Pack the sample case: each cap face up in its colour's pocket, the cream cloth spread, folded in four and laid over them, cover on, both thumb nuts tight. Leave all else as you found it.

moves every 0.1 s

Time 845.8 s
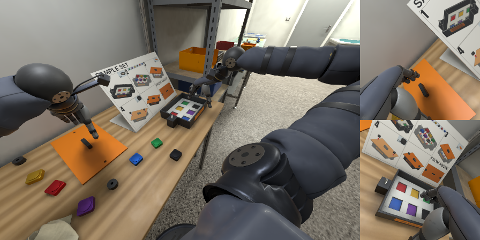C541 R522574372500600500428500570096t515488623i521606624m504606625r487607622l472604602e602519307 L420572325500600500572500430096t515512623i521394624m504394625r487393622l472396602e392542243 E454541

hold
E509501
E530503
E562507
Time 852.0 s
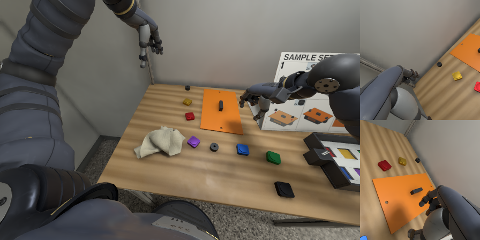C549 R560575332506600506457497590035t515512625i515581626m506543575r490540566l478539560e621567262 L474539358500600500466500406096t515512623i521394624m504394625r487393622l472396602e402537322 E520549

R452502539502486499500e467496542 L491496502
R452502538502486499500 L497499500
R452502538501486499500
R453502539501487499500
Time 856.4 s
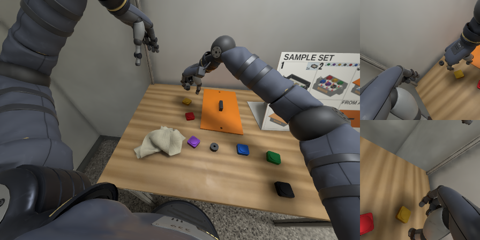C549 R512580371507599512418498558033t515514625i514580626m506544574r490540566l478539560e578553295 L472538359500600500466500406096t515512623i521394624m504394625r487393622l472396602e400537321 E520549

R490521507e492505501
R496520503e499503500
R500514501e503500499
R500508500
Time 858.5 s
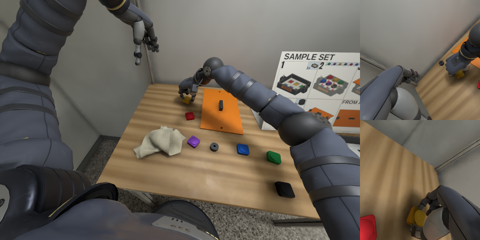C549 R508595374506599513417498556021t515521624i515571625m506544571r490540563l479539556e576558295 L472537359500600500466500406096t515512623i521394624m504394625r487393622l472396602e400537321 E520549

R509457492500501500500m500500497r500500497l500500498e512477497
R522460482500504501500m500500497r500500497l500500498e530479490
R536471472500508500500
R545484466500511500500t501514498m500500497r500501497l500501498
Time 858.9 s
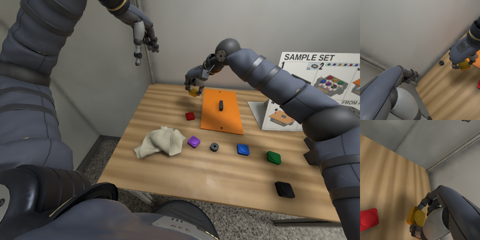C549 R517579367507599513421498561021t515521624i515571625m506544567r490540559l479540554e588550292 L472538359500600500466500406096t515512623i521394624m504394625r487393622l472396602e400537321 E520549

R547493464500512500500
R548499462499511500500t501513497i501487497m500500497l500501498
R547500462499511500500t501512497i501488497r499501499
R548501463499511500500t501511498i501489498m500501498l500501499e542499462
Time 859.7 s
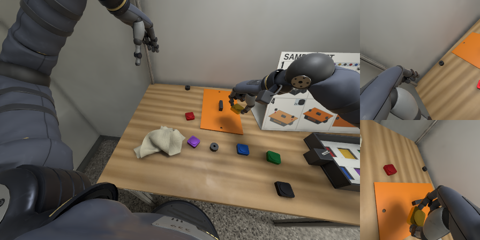C549 R558578336510599510445497584022t515521624i516571625m506545563r490542556l478542551e624552259 L472537359500600500466500406096t515512623i521394624m504394625r487393622l472396602e400537321 E520549

R551500469499511500500
R553500470499511500500e520498450
R553500472499512500500e518496447
R553500474499512499500
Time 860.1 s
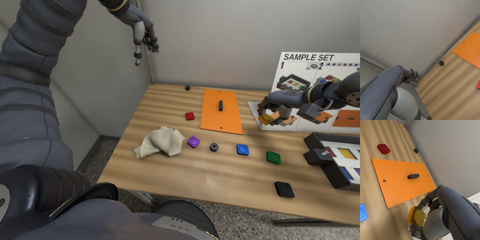C549 R578578324511599508458497591022t515521624i516571626m506545563r490543556l478542551e634552237 L472538359500600500466500406096t515512623i521394624m504394625r487393622l472396602e400537321 E520549

R554500476499512499500
R555500478500512500500
R556500480500512500500
R557500482500512500500
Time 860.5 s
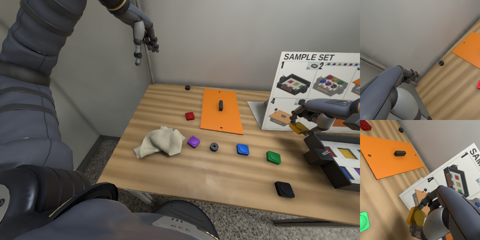C549 R601578314513599506475498597022t515521624i516571626m506545563r490543556l478542551e636551217 L472537359500600500466500406096t515512623i521394624m504394625r487393622l472396602e400537321 E520549

R557500483499512500500
R557500484499512500500
R557500485500512499500
R555502486500513499500
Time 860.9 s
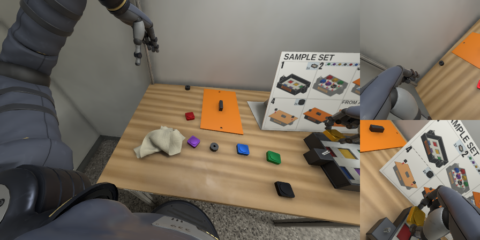C549 R629578306513599503495498600022t515521624i516571626m506545563r490543556l478542551e635551205 L472537359500600500466500406096t515512623i521394624m504394625r487393622l472396602e400537321 E520549

R551506487500514499500
R542510489500511500500
R533513492500507500500
R522519494
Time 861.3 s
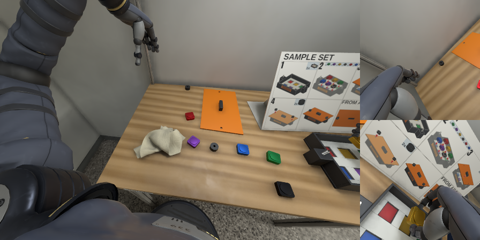C549 R646581302513599501510498599022t515521624i516571626m506545563r490543556l478542551e635551199 L472537359500600500466500406096t515512623i521394624m504394625r487393622l472396602e400537321 E520549

R514523496
R506523498
R502519500
R500511500
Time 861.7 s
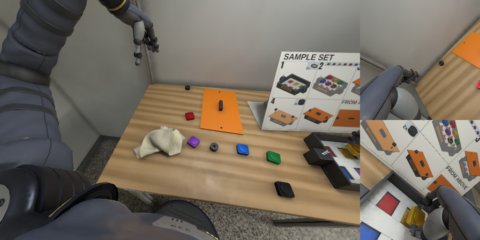C549 R652591300514599500512498599022t515521624i516571626m506545563r490543556l478542551e634551197 L472537359500600500466500406096t515512623i521394624m504394625r487393622l472396602e400537321 E520549

hold
R499500500
hold
hold
R500502501503500502500
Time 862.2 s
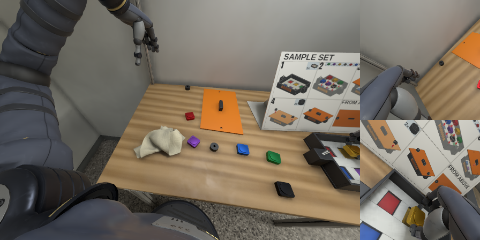C549 R652593300514599500512498599022t515521624i516571626m506545563r490543556l478542551e634551197 L472537359500600500466500406096t515512623i521394624m504394625r487393622l472396602e400537321 E520549

R501505502506500504500
R502506500508500506500
R501506499507500506500
R500505500505500503500
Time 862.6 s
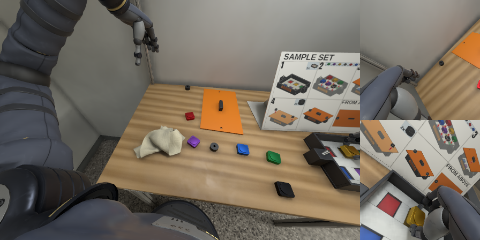C549 R652595301506599510512490599022t515521624i516571626m506545563r490543556l478542551e633551194 L472537359500600500466500406096t515512623i521394624m504394625r487393622l472396602e400537321 E520549

R500503500502500501500
R500502498
R502501497
R502500496499500499500
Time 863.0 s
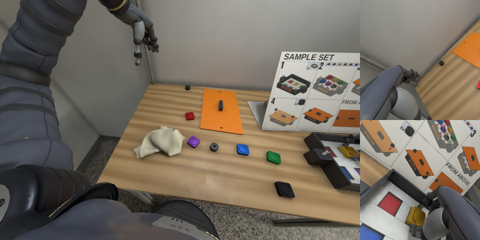C549 R652596301505599512512488599022t515521624i516571626m506545563r490543556l478542551e633550193 L472537359500600500466500406096t515512623i521394624m504394625r487393622l472396602e400537321 E520549

R502500497497500498500
R500501500494500496500
R498502503492500494500t501508499i500491498
R498501503493500495500t500503500i500497500
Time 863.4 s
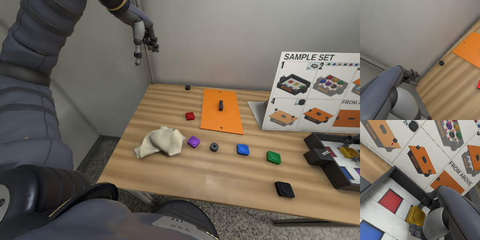C549 R652597300511599504512495599021t516522624i516572626m506545563r490543556l478542551e634551195 L472537359500600500466500406096t515512623i521394624m504394625r487393622l472396602e400537321 E520549

R499500502496500497500t499499500i500501500
R500498500t500498500i501502500
R500497499500500499500t500497500i501503500
Rt500496500i500503500
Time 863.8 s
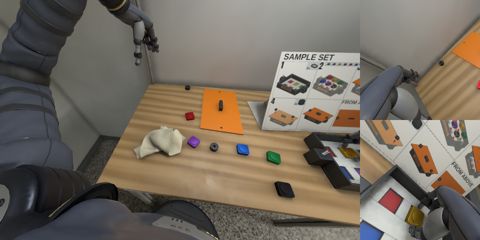C549 R652596300514599500512498599025t516519625i516574626m506545563r490543556l478542551e634551197 L472537359500600500466500406096t515512623i521394624m504394625r487393622l472396602e400537321 E520549

R500499499t500497500i500503500m500499503r500499502l500499501
Rt499498500i499502500m500499507r500497503l500499504
Rm500498507r500498506l500499503
R500498500t499500500m500500506r500499504l501499505
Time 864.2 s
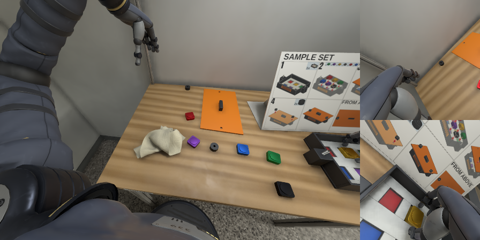C549 R652596300514599500512498599029t515516625i515577626m506543569r490540559l478540554e634551197 L472537359500600500466500406096t515512623i521394624m504394625r487393622l472396602e400537321 E520549

R500490500m500500505r500500503l500500503
R499480501r500500502l500500503
R490468503r500500502l500500502
R479462507t500497500i500503500r500500502
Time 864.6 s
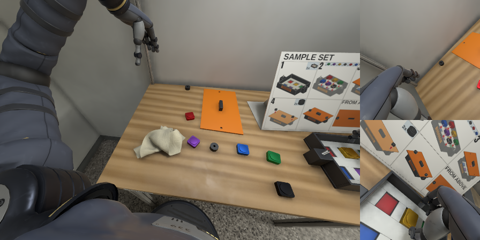C549 R651588301514599501512498599029t515516625i515577626m506543574r490540563l478540558e634551198 L472537359500600500466500406096t515512623i521394624m504394625r487393622l472396602e400537321 E520549

R463469513500498500500t500496500i500504500r500500502e504497515
R451480517499496500500r500500502e504497520 Le499499499
R445490518499495500500l501499501
R443496519500496500500
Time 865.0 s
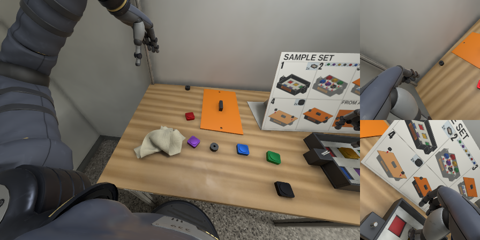C549 R632578307514599501507498600034t515513625i515581626m506543574r490540565l478540559e636550206 L472538359500600500466500406096t515512623i521394624m504394625r487393622l472396602e400537321 E520549

R443499519500496500500
R443500519500496500500
R443500519500496500500
R443500519500496501500e497499543
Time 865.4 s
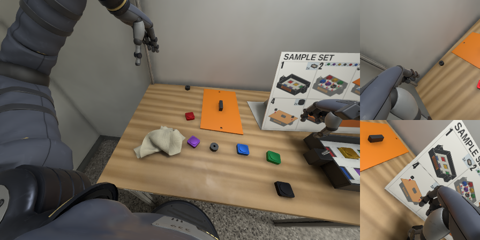C549 R607578315515599502501498600034t515513625i515581626m506543574r490540566l479539559e636552221 L472537359500600500466500406096t515512623i521394624m504394625r487393622l472396602e400537321 E520549

R443500519500496501500e494498546
R443500519500496500500e492498547
R443500519500496500500
R443500519500496500500
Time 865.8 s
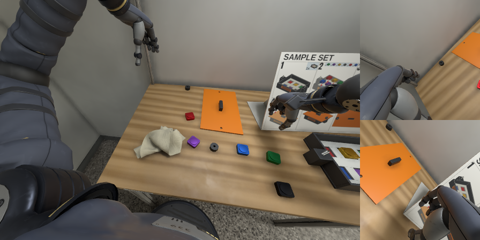C549 R583578324514599502496498600034t515513625i515581626m506543574r490540566l479539559e632551242 L472538359500600500466500406096t515512623i521394624m504394625r487393622l472396602e400537321 E520549

R443500519500496500500
R443500519501496500500
R443500518501496501500e471496548
R444500518500496501500e468494544
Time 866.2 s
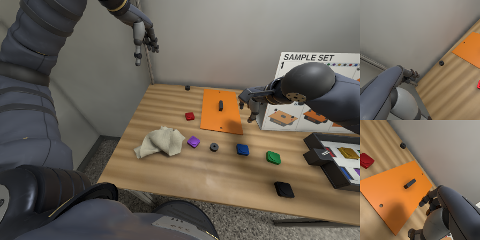C549 R558579332514599503490498599034t515513625i515581626m506543574r490540566l479539559e621550264 L472538359500600500466500406096t515512623i521394624m504394625r487393622l472396602e400537321 E520549

R444499519500496500500e464494543
R443500519500496500500e458495542
R443501519500496500500e456495538
R444502518501496500500
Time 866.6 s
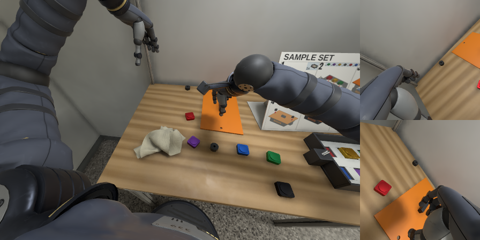C549 R537578339514599503485499599034t515513625i515581626m506543574r490540566l479539559e604547282 L472538359500600500466500406096t515512623i521394624m504394625r487393622l472396602e400537321 E520549

R448504517501496500500
R454508515501496501500
R464515512
R474520508500499500500
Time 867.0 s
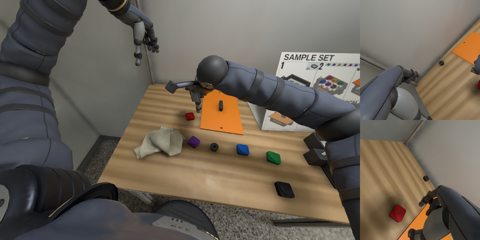C549 R514582346513599505479498598034t515513625i515581626m506543574r490540566l479539559e588549292 L472538359500600500466500406096t515512623i521394624m504394625r487393622l472396602e400537321 E520549

R485520505
R495518502
R500511500
R501504499
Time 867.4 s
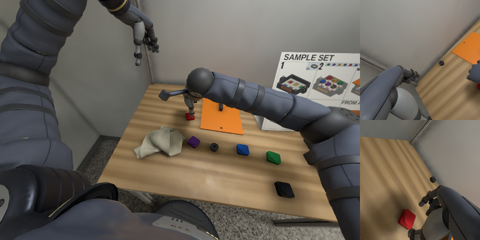C549 R510589348514599504479498598034t515513625i515581626m506543574r490540566l479539559e584553293 L472538359500600500466500406096t515512623i521394624m504394625r487393622l472396602e400537321 E520549

hold
hold
R500507500t500501500i500499500e500500500
R500514500500501500500t500506499i500495499l500500499
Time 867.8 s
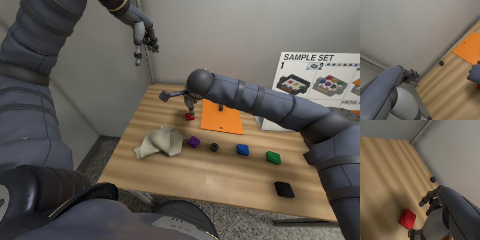C549 R510590348513599505479498598034t515513625i515581626m506543574r490540566l479539559e584553293 L472538359500600500466500406096t515512623i521394624m504394625r487393622l472396602e400537321 E520549

R500517500t500501500i500500499l500500501
R500517500t500505500i500495500l500500499
R500516500t500502500i500497500l500500501
R500513500t500504500i500495500
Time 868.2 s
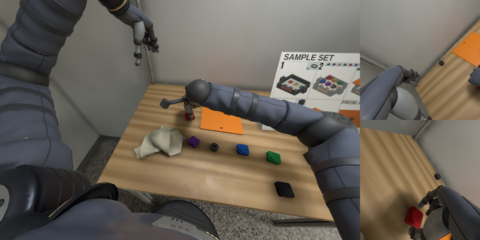C549 R510598348514599504480498598027t515517624i515576625m506543574r490540566l479539559e584557293 L472538359500600500466500406096t515512623i521394624m504394625r487393622l472396602e400537321 E520549

R500507500t500504500i500495500
Rt500504500
R500500499t500504500i500496500
Rt500504499l500500499
